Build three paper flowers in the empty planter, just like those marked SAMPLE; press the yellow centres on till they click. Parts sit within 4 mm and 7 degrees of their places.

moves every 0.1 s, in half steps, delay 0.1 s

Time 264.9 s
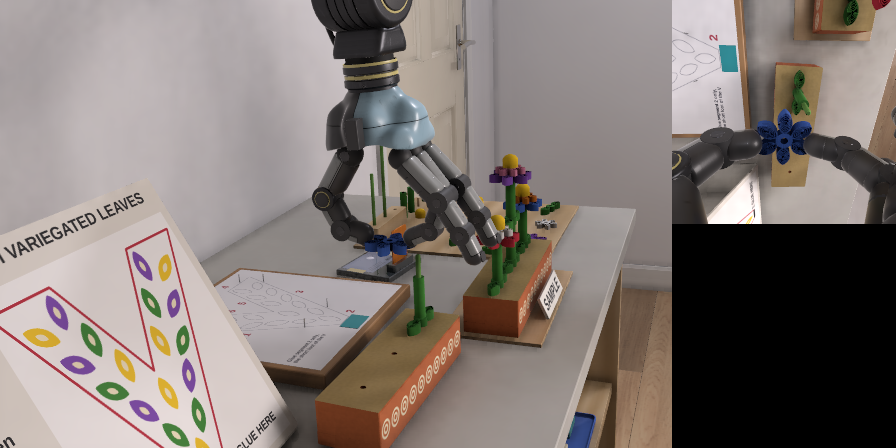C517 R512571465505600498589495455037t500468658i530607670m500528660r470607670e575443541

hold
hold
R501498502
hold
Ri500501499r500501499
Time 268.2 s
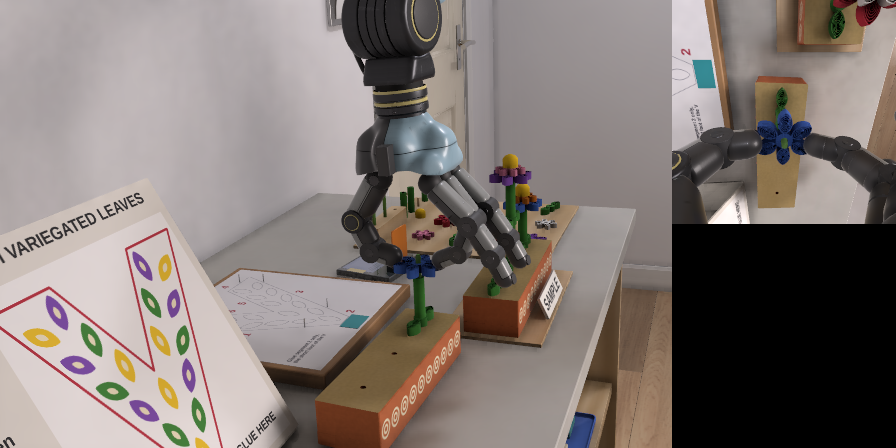C517 R520579467505600497589494454037t500468658i530610668m500528660r470610668e575443542

hold
hold
hold
R500502500t500501500m500498500
Rt500500501m500499500
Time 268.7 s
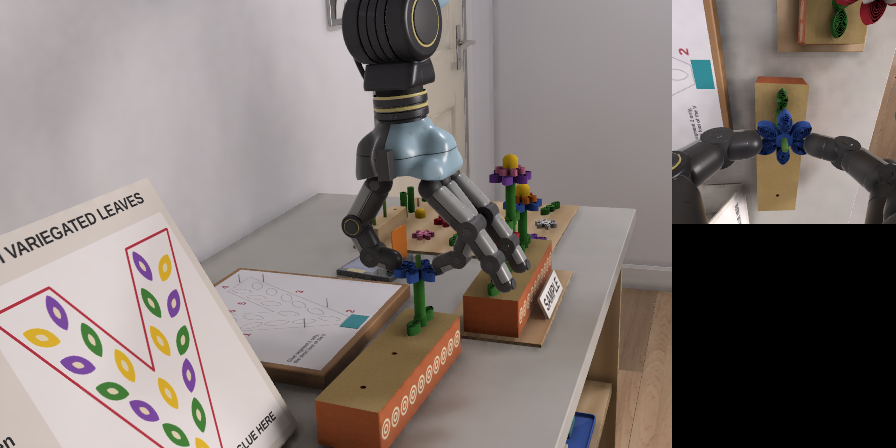C517 R520580467505600497589494454037t500468658i530610668m500528660r470610668e575443542

Rt500499500m500501500
hold
Rt500498500m500502500
R501498502t500498500i500507496m500503500r500507496
R501482502500502500500t500499500i500510493r500510493
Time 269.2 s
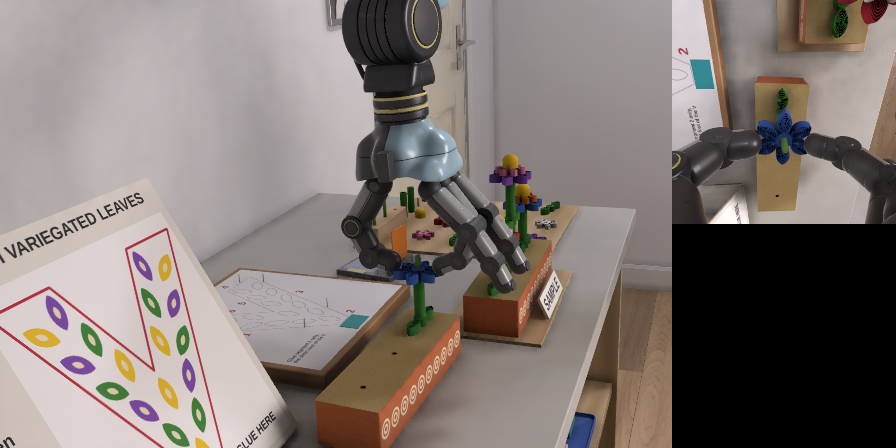C517 R520580467505600497589494454039t500467658i530610668m500529661r470610668e575443542

R501462502500506500500i500511492r500511492
R500434511500518500500r500508494
R501420523500530500500
R500422549502538499500i500505496r500502498
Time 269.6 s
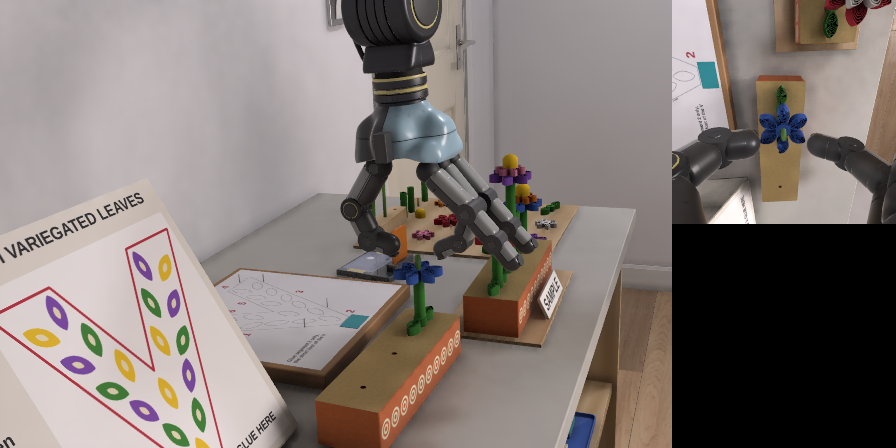C517 R520571468505600497584494447042t500466658i530620661m500531661r470623658e580435544

R501438573502540499500i500504496r500502498
R498464593500540500500i500503497
R498484606499538498500r500504496
R498502610499538498500
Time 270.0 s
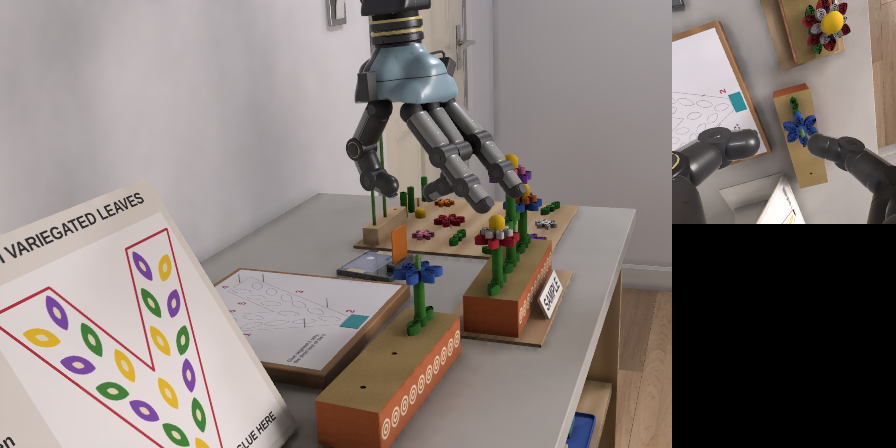C517 R520560484503600496566495425042t500466658i530624657m500531661r470622659e588425553

R497512608502540499500
R499520608502540499500r500504496
R500522605500538500500r500503497
R499524608500538500500
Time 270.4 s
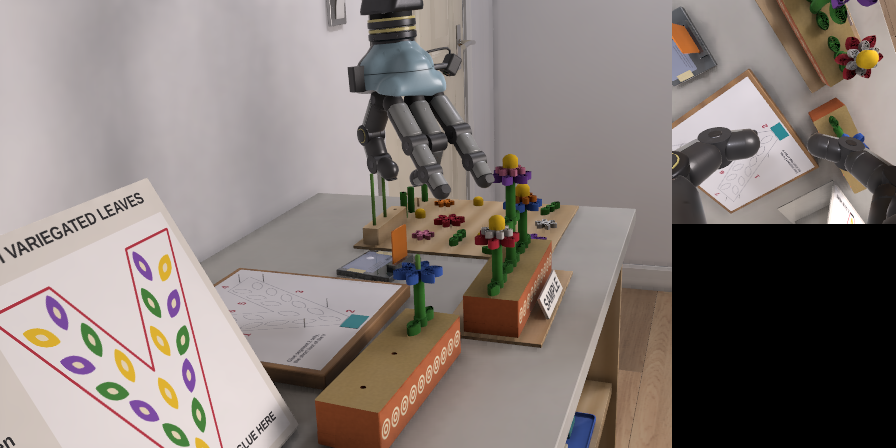C517 R520563506502600495543495410042t500466658i530625657m500531661r470622660e593421562

R499524608500538500500
R500522605500538500500
R503524606502538499500r500505496
R507524607502540499500
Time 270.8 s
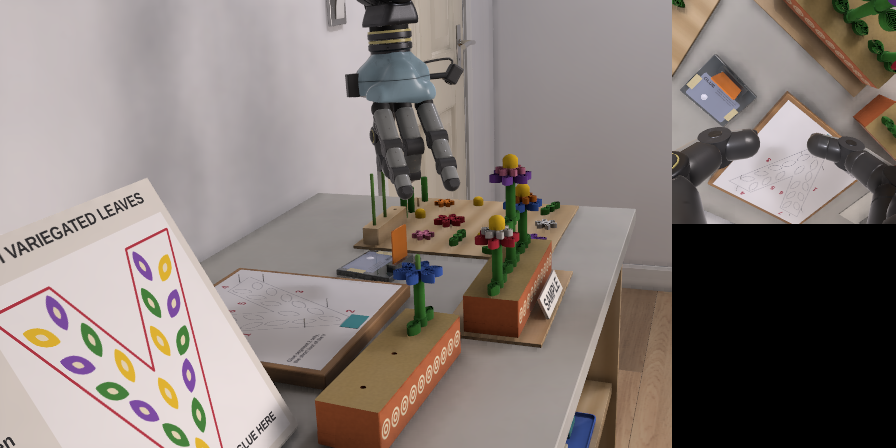C517 R520568528501600494516494401042t500466658i530625657m500531661r470621660e596420570

R511524605500538500500r500504497
R514524606500530500500r500501499
R516524607500520500500
R521524608
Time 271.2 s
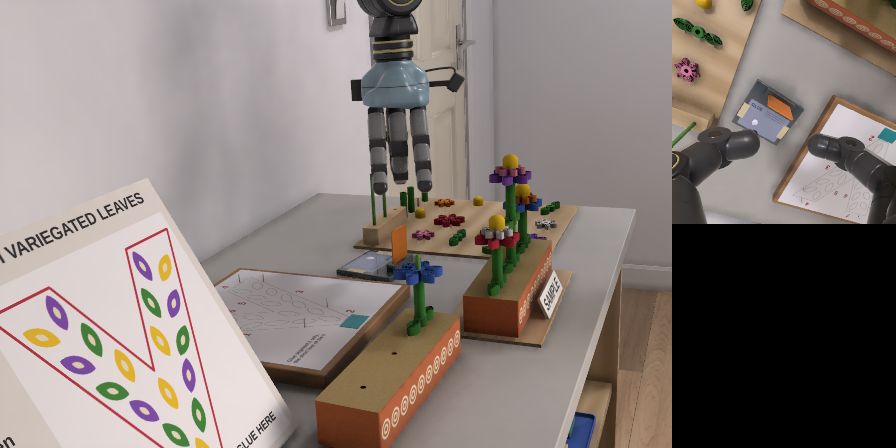C517 R522573550500600494492494401042t500466658i530625657m500531661r470625657e599420579

R523524609
R528524609
R531526608
R535524606
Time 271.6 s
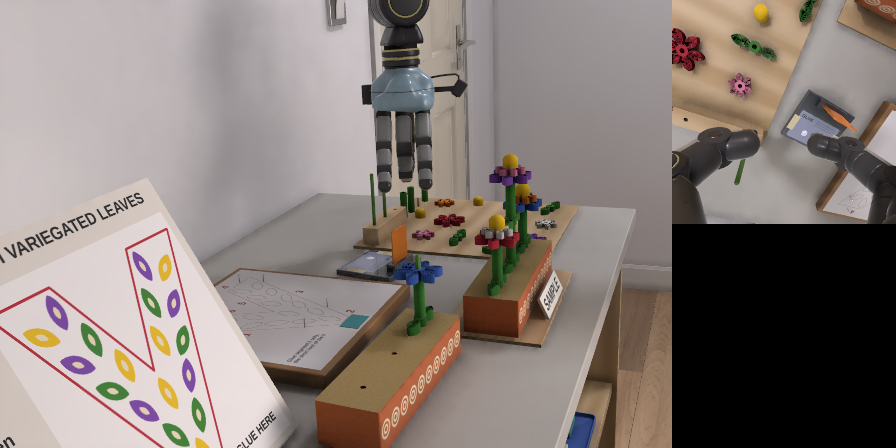C517 R527578572500600494490494401042t500466658i530625657m500531661r470623658e603422591

R538524608
R538524608
R537526606
R536526604
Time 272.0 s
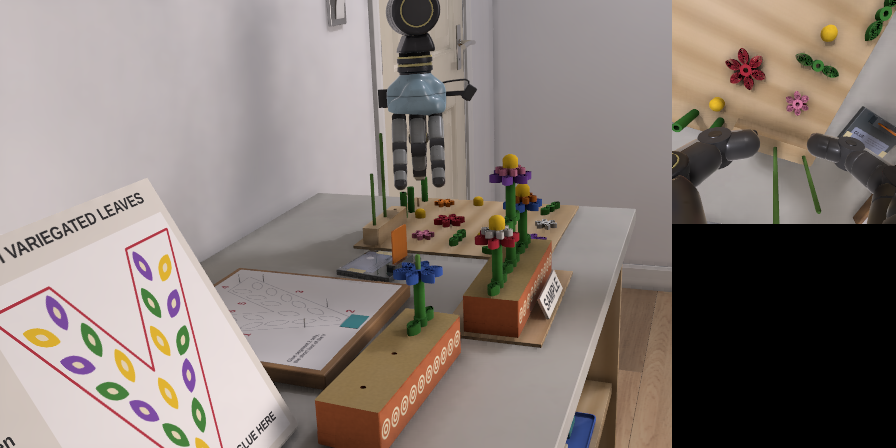C517 R535583594500600494490494401042t500466658i530625657m500531661r470623659e608425604

R536528604
R536532604
R537538601
R534546592
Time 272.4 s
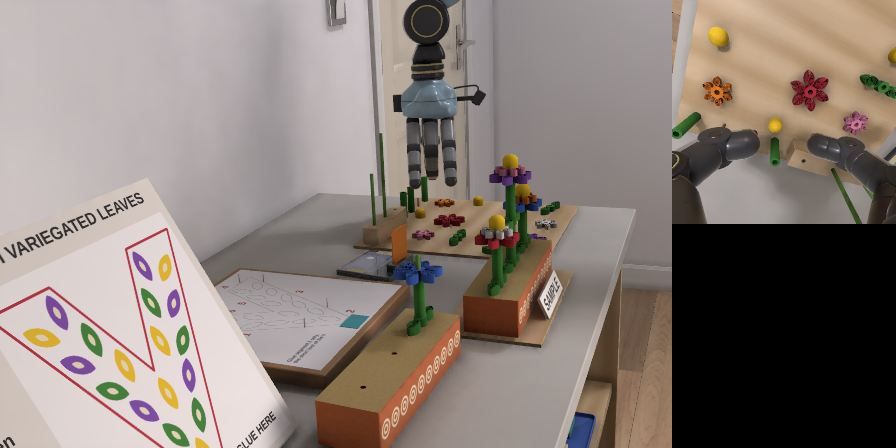C517 R543589616500600494490494401042t500466658i530625657m500531661r470623659e614430616

R529554581
R519552555
R509542529
R503524507
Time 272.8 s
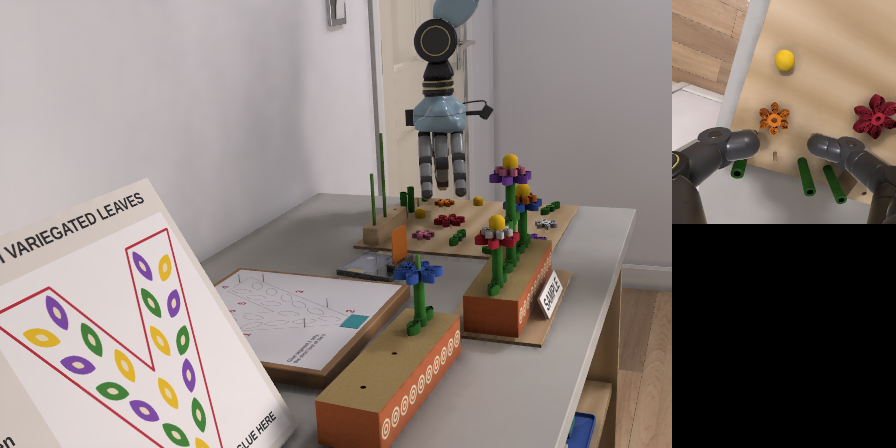C517 R548600630500600494490494401042t500466658i530625657m500531661r470623659e615438625

hold
hold
hold
hold
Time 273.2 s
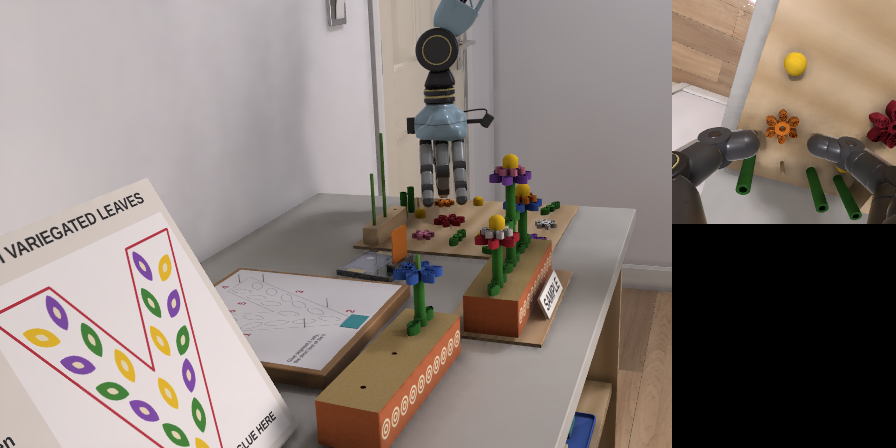C517 R548602631500600494490494401042t500466658i530625657m500531661r470623659e614438625

hold
R502518499500502500500t500505500m500496499
R501534497t500506500m500494499
R501530497
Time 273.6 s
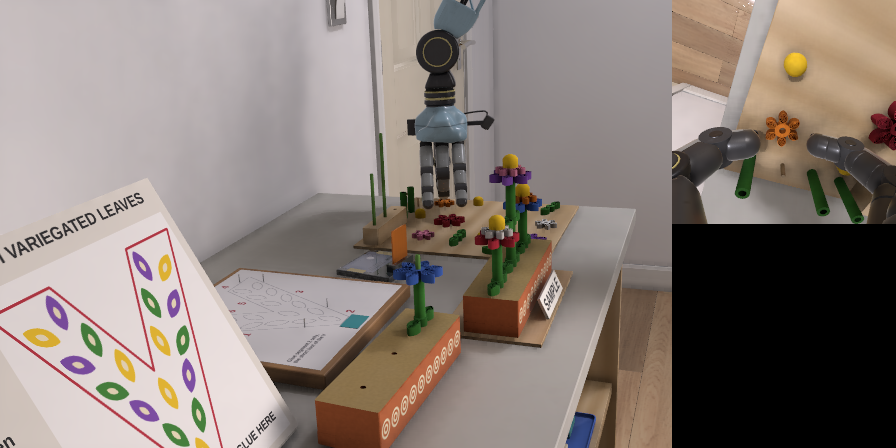C517 R548605631500600494489494401036t500469658i530625657m500529660r470623659e613440625

Rt500504500m500495500
Rt500503500m500495500
Rm500495500
Rt500503500m500495500
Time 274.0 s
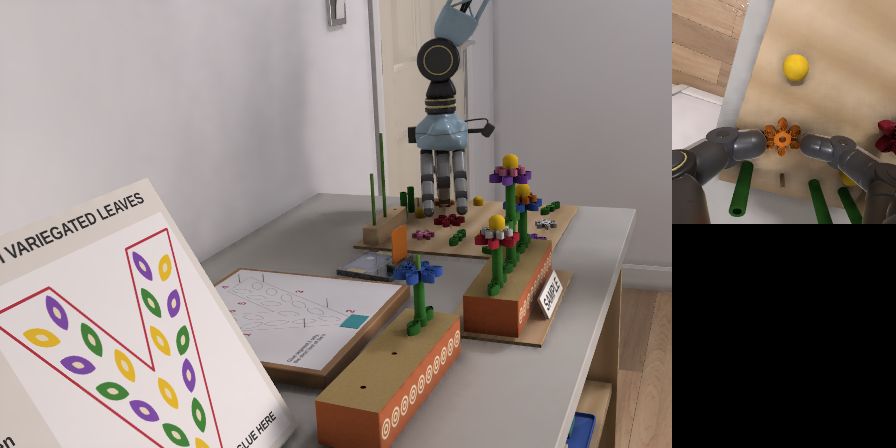C517 R548607631500600494489494401027t500473658i530625657m500523660r470623659e612441625

Rt500503500m500495500
Rt500500499i500499501m500498499r500501499
Rt500501498i500493506m500496497r500497502
Rr500494505
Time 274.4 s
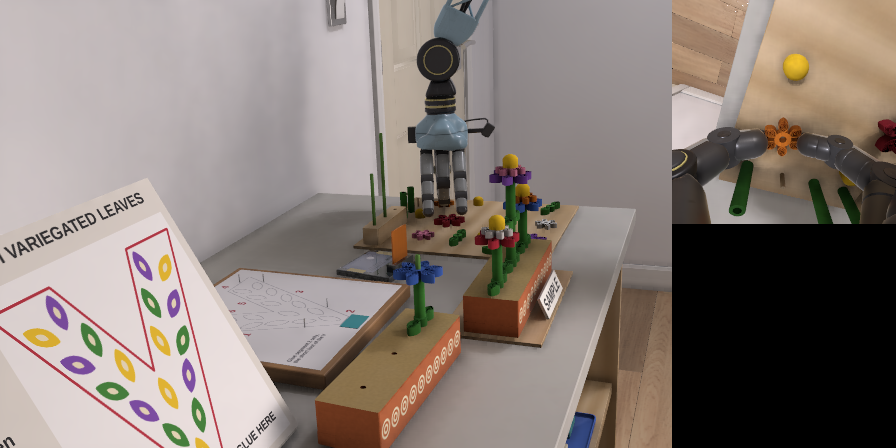C517 R548606631500600494489494401026t500472658i530623658m500522660r470621660e612441625

Rt500504498i500492506m500495498r500494505
R500490500i500492506r500497502
R498472501i500492506r500499501
R498448501t500504499i500492505r500499500
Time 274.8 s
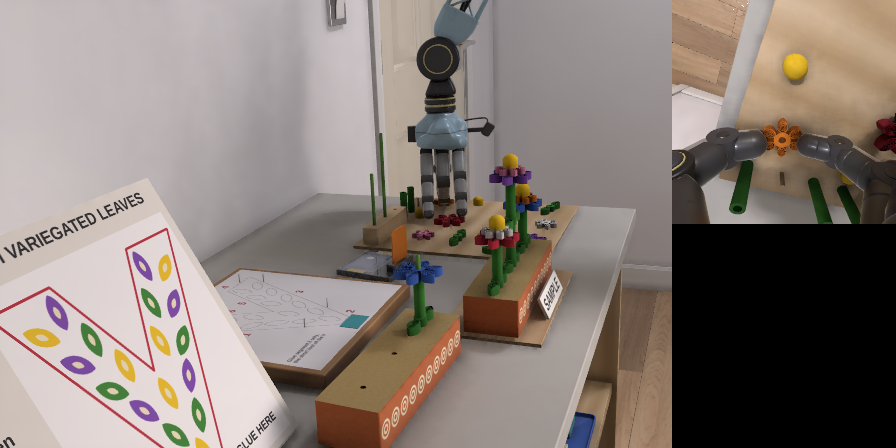C517 R548604631500600494489494401026t500473658i530613666m500522660r470612667e613440625

R500424500500498500500i500492505
R500408494500496500500
R495396483500492500500i500495503m500494498r500503498
R488396464500488500500i500495503r500504497
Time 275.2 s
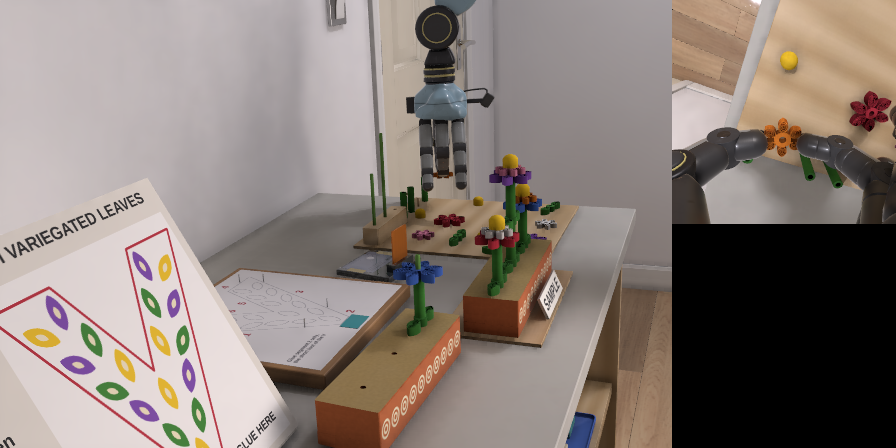C517 R548586629499600495492495400026t500473658i530606671m500522660r470608670e621428621

R480406443499488498500i500495503
R475424424499488498500m500494497r500502499
R469444409499488498500
R464462398499488498500
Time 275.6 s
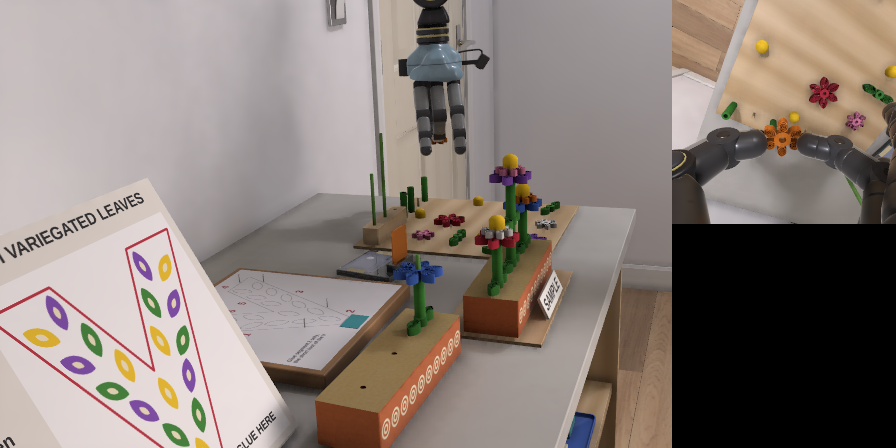C517 R543570615500600495501495400025t500473658i530601673m500522660r470610669e623418611

R465478394497488499500
R464488392498488501500
R464494392500488500500
R463496390500488500500
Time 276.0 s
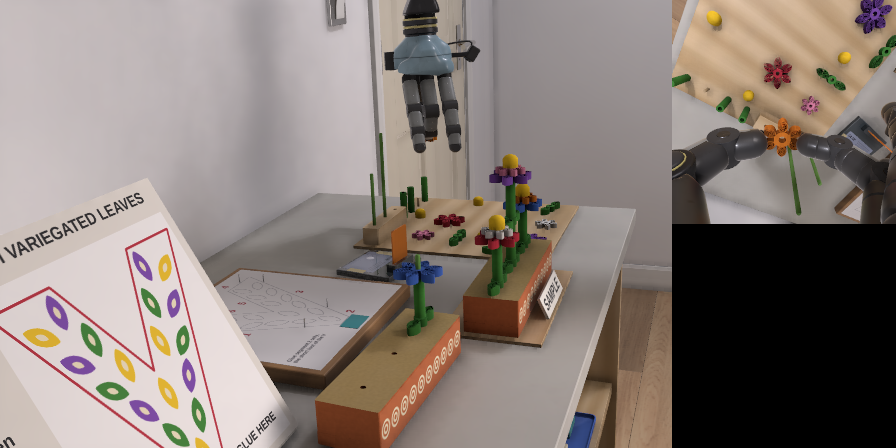C517 R535567593501600495509495401025t500473658i530601674m500522660r470611668e617416602

R463496390498488501500
R466496391498488501500
R468496390500488500500
R470498389500488500500
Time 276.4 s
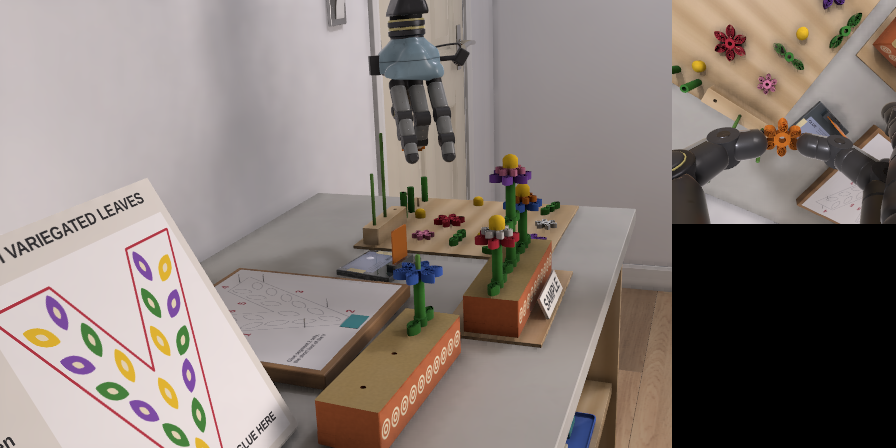C517 R528566570501600495518495402025t500473658i530601674m500522660r470611668e609417592

R473496388500488500500
R476496389498488501500
R477496387498490501500
R480496388500488500500
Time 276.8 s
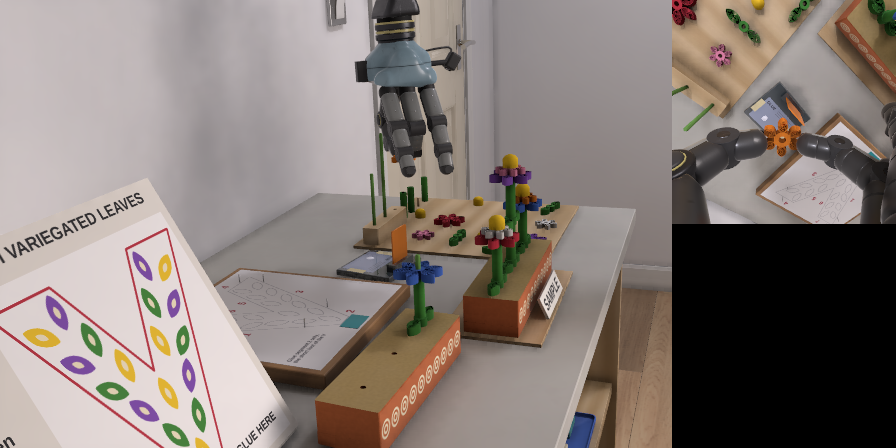C517 R523565547502600495526494404025t500473658i530601674m500522660r470611668e601419582

R483494386500488500500
R485496385498488501500
R488498387498488501500
R488496387500488500500
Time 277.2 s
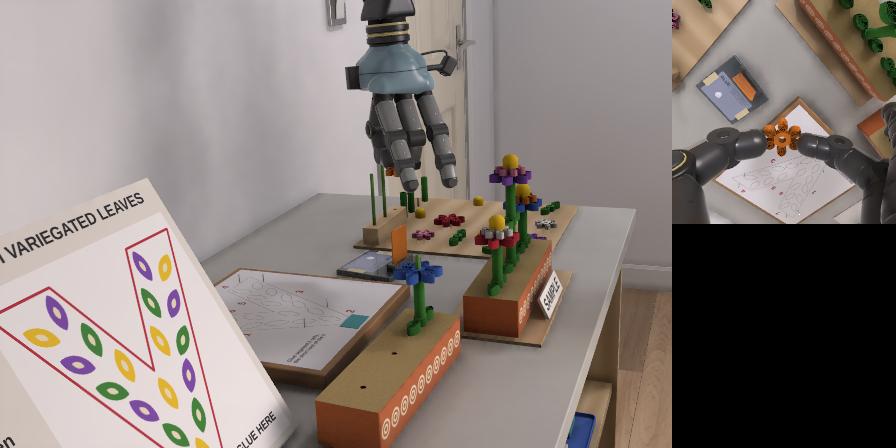C517 R519564523502600494534494406025t500473658i530601674m500522660r470611668e595421571

R492496385500488500500
R492496385501488502500
R492496387498488501500
R492496385498488501500
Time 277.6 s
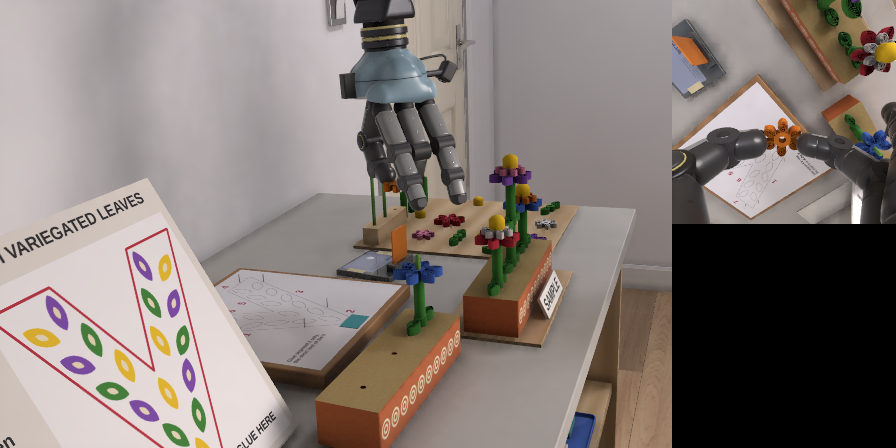C517 R517564500503600495542494409025t500473658i530601674m500522660r470611668e589425558

R490500386498488501500
R491508390500488500500e468534440
R491518394501490502500e466540440
R495530416501490502500e470540450
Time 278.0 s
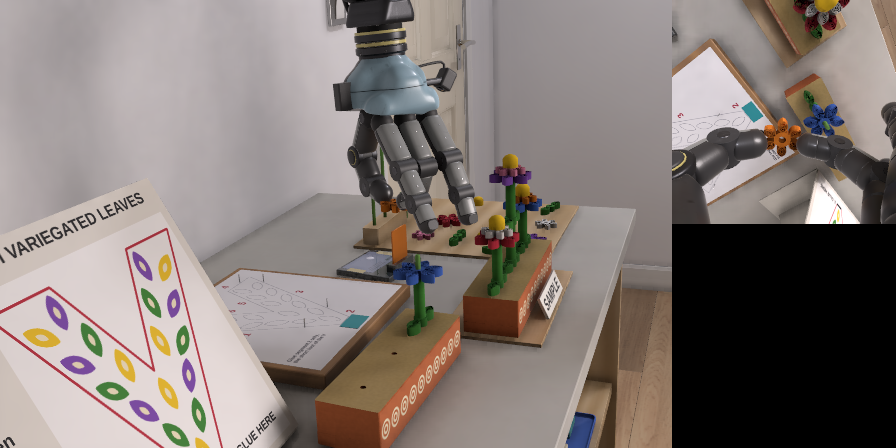C517 R515565477503600496549495413025t500473658i530601674m500522660r470611668e582431546

R499536447498488501500e476536466
R498528479498490501500
R499514496
Rt500503499i500503498m500496498r500501499
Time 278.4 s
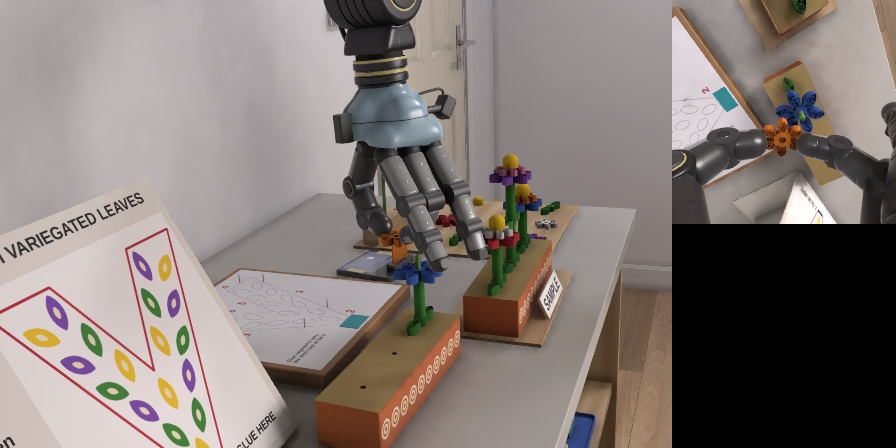C517 R514571469503600496555494416025t500473658i530601674m500522660r470611668e579437541

Ri500506497r500503498
Ri500507496
R509502496i500506497
R528504489i500504497r500502498
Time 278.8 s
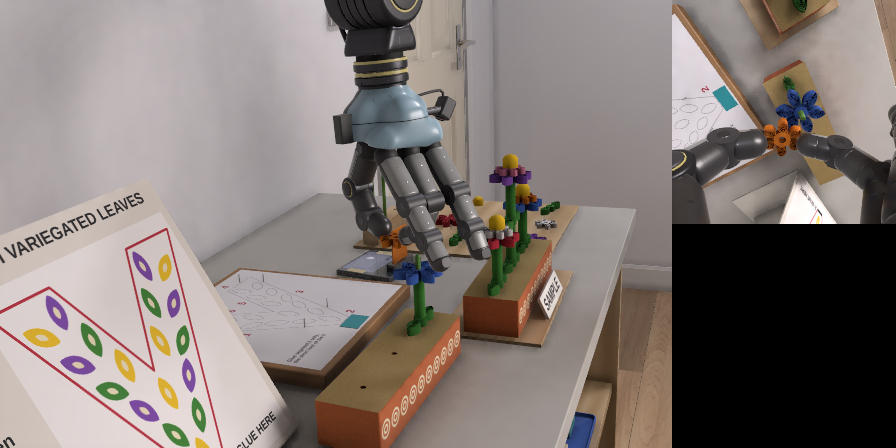C517 R515571469503600495555494416025t500473659i530607670m500522660r470614666e579436541

R535508486
R528508489
R515506494
R506504498
